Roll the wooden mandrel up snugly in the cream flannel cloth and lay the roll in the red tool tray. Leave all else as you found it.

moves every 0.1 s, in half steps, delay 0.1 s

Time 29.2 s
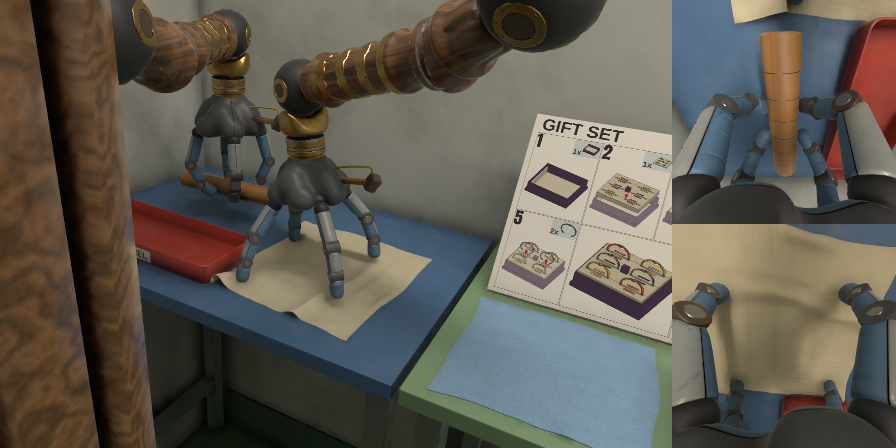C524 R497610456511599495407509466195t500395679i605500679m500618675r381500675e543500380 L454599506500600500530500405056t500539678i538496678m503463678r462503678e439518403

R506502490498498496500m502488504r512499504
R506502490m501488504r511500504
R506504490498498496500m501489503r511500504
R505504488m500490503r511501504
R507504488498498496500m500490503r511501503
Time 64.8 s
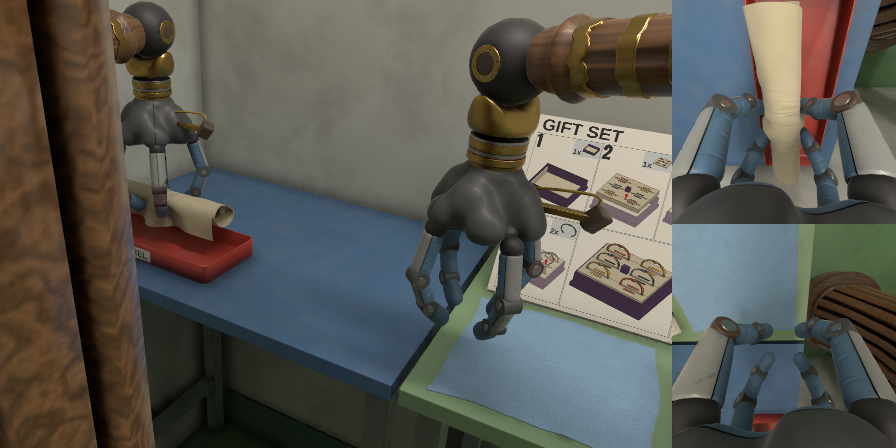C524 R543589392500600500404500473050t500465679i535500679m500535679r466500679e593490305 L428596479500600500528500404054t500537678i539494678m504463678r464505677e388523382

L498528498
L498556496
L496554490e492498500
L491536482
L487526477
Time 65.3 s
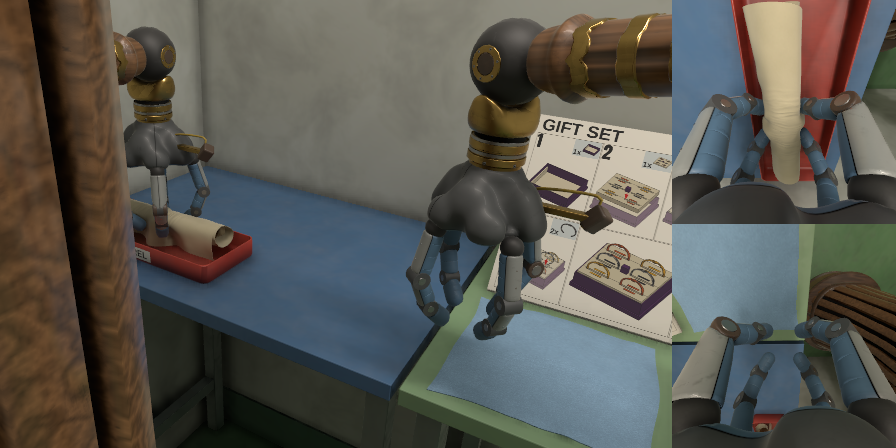C524 R544589392500600500404500473050t500465679i535500679m500535679r466500679e593490305 L428607477500600500528500404054t500537678i539494678m504463678r464505677e386523382

L485522477
L491512484
hold
hold
hold
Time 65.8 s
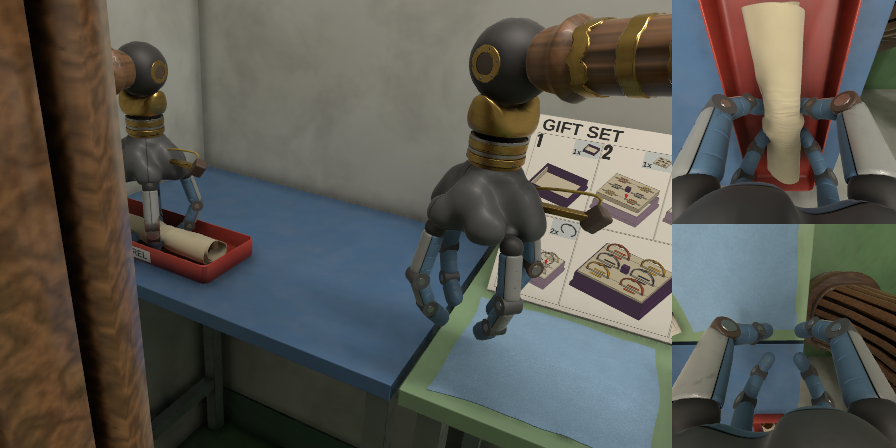C524 R543589392500600500404500473050t500465679i535500679m500535679r466500679e593490305 L426610474500600500528500404054t500537678i539494678m504464678r464505677e382522381

hold
Li486506495r510496496
Lt500497498i493506497m496506497r504496498
Lt500508500i505506500m496493500r491496501
Lt500515501i513506501m496484501r483496502
Lt500515501i515504501m496482502r483495502
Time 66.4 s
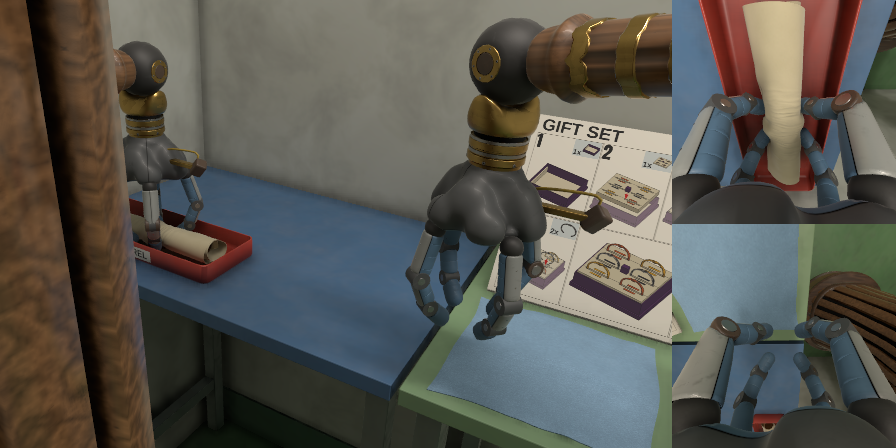C524 R543589392500600500404500473050t500465679i535500679m500535679r466500679e593490305 L426610474500600500528500404063t500542678i542498678m502460678r459503678e382522381

Li511501500r488497500
Lt500503500i504500500m500495500
L498498498
Lm500501500
hold
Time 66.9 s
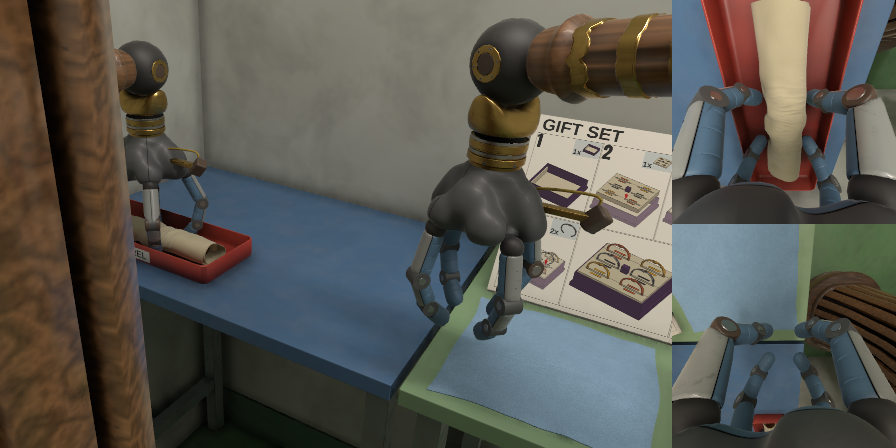C524 R543589392500600500404500473050t500465679i535500679m500535679r466500679e593490305 L426610474500600500528500404089t500554679i554500679m500446679r446499678e382522381

L498492500r499501501
L500470500
L500444500
L496424494r502500500
L493414488e480496497
L487416477e468492493
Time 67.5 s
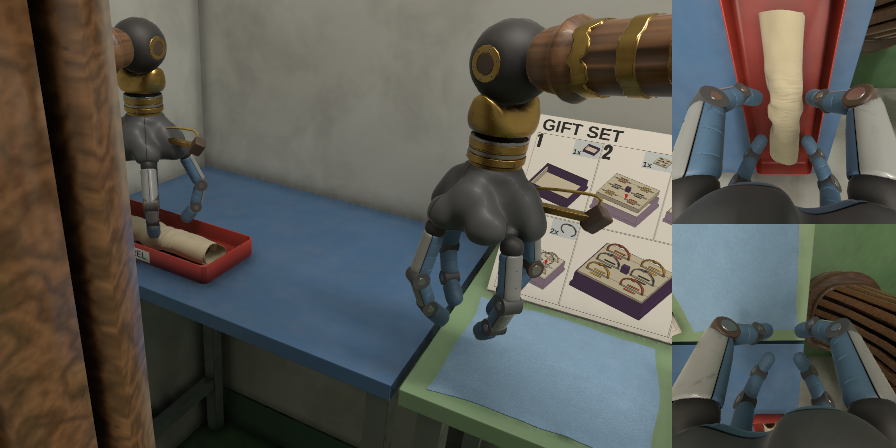C524 R543589392500600500404500473050t500465679i535500679m500535679r466500679e593491305 L426597474500600501528500404088t500554679i554500679m500447679r445500679e379521379

L480422465e461488486
L478436465
L483452471
L491474482
L498490494
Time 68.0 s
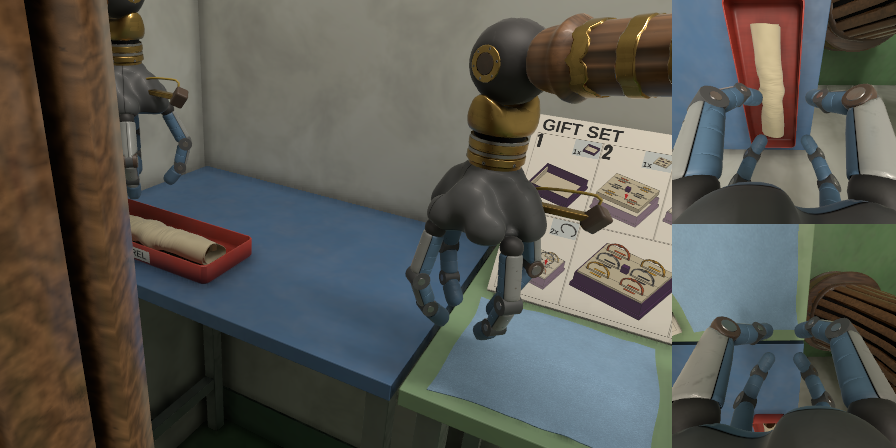C524 R543589391500600500404500473050t500465679i535500679m500535679r466500679e593490305 L421579466500600501528501404088t500554679i554500679m500447679r446500679e370518375

hold
hold
hold
hold
hold
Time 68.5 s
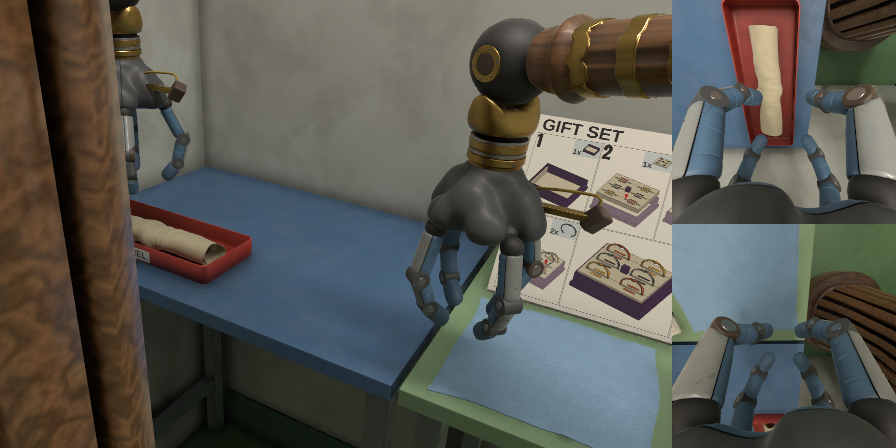C524 R543589392500600500404500473050t500465679i535500679m500535679r466500679e593490305 L421579466500600500528500404088t500554679i554500679m500447679r446500679e370518375

hold
hold
hold
hold
hold
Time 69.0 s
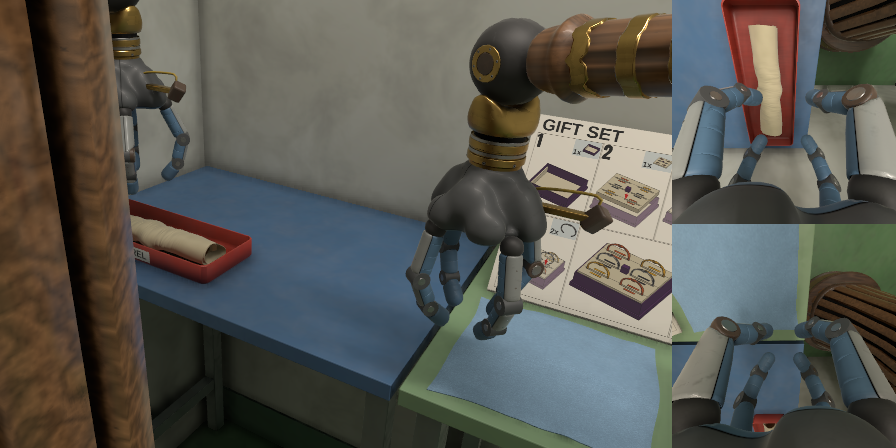C524 R543589392500600500404500473050t500465679i535500679m500535679r466500679e593490305 L421579466500600500528500404088t500554679i554500679m500447679r446500679e371519375

hold
hold
hold
hold
hold
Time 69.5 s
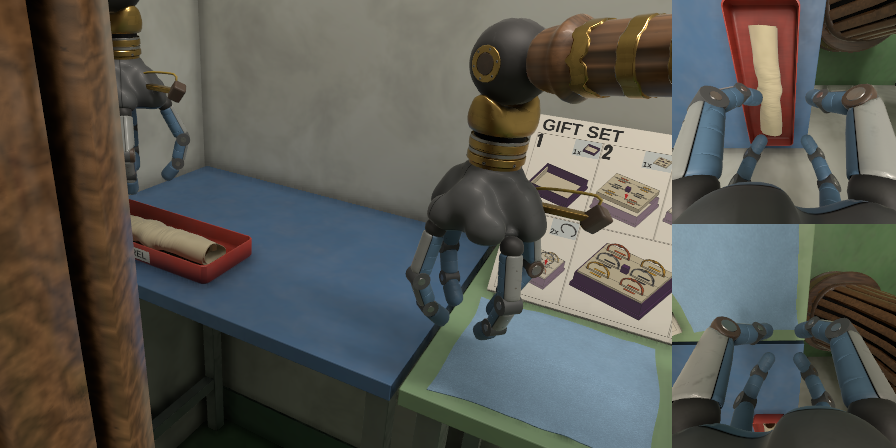C524 R543589392500600500404500473050t500465679i535500679m500535679r466500679e593490305 L421579466500600500528500404088t500554679i554500679m500447679r446500679e371519375

done
